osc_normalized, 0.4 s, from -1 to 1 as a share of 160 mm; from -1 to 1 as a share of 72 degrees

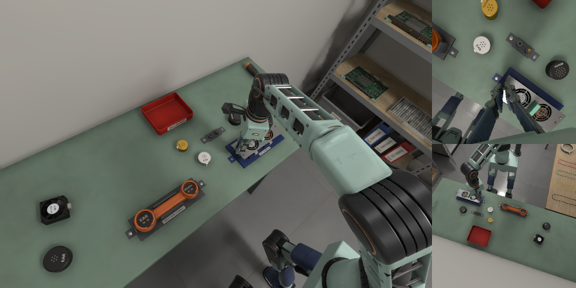R 514 -88 58, 1 0 -100, 70 -72 1, 8. Base. Camera 366 335 722, 27 -47 -84, -71 -68 15

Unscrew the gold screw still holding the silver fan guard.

[0.002, -0.007, 0.000, 0.002, 0.000, -0.168, 0.67, 0.000, 0.000, 0.000]
